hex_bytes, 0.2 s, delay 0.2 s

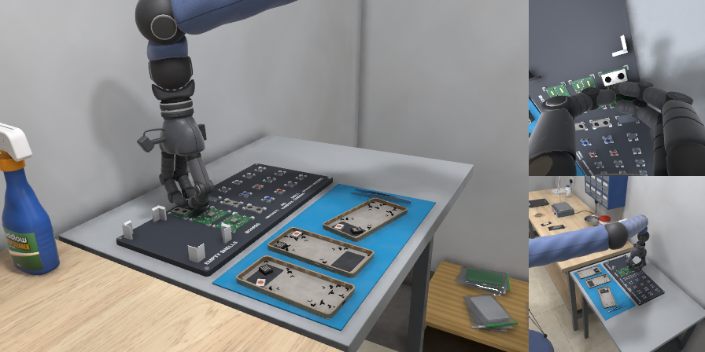R -157 388 851, 6 100 -7, -60 9 79, 1, tips 0 -13 159, 15 12 160, -15 9 159. Base. Camera 407, -1 36 93, 100 4 0

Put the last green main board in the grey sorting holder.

800800800800800800F708007D9802800827800800818801800800800
